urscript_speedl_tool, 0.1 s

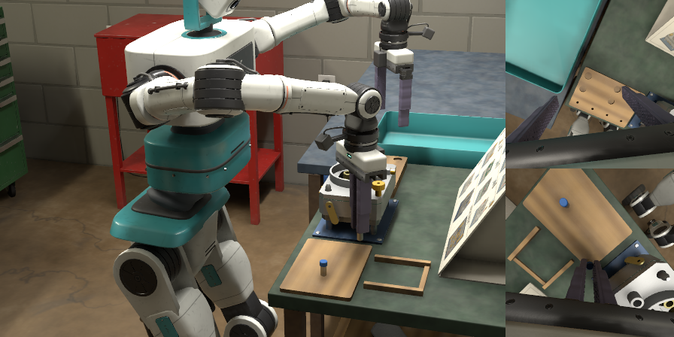R 188 729 1461, 1 100 0, -34 1 94, 13. L 317 646 1900, 0 100 0, 26 0 -97, 128. Base. Camera 794, -1 38 92, 100 4 0

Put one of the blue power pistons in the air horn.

speedl(in_tool([-0.032, 0.055, -0.212, 0.00, 0.00, 0.00]), a=5) # right
rq_move(254) # right
speedl(in_tool([0.000, 0.000, 0.000, 0.00, 0.00, 0.00]), a=5) # left
rq_move(1) # left
set_base([0.000, 0.000, 0.00])
